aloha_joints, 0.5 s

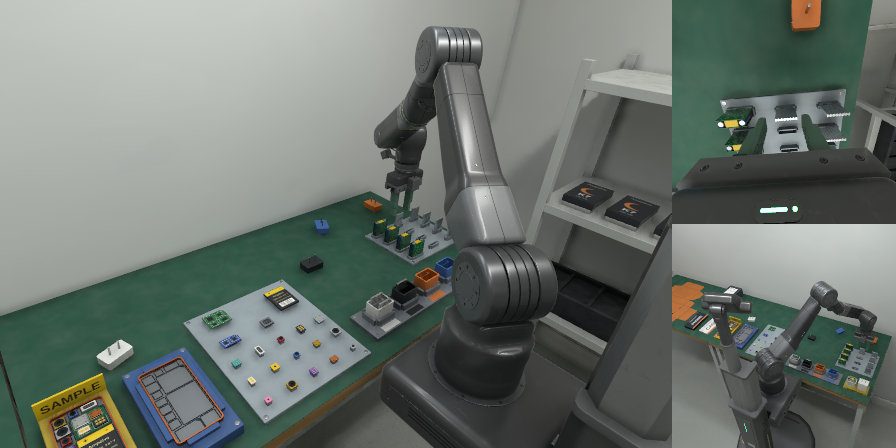R joints 30 56 68 0 56 -30, 546 -361 72, 0 0 -100, 0 -100 0, 49. Torso joints 475. Base. Camera -154 569 643, 63 -61 -48, -66 -74 6
[0.529, 0.974, 1.186, -0.006, 0.979, -0.521, 0.44, 0.475, 0.000, 0.000, 0.000]

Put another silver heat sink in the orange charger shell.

[0.530, 0.990, 1.191, 0.000, 0.957, -0.526, 0.08, 0.475, 0.000, 0.000, 0.000]
